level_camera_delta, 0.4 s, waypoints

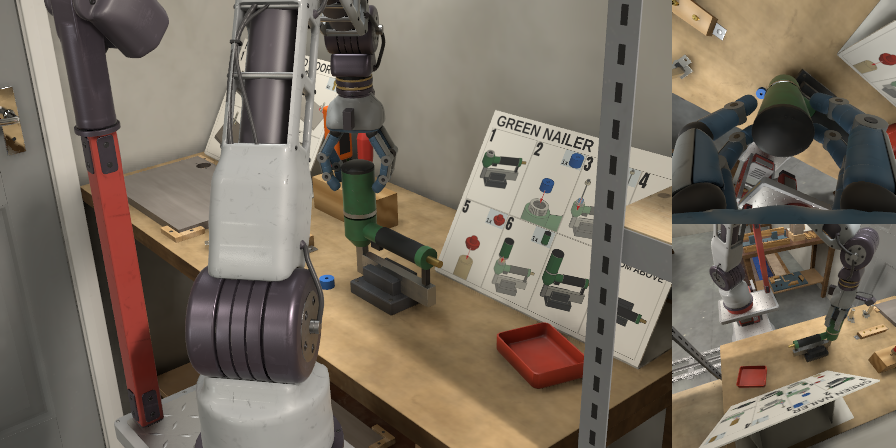R 7 552 1395, 0 100 0, 96 0 -28, 53, tips 18 -35 146, 18 35 146, -18 35 146, -18 -35 147. Camera 744, -2 41 91, 100 6 0

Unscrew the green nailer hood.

R500500500500575500490t500507500i500493500m500493500r500505500
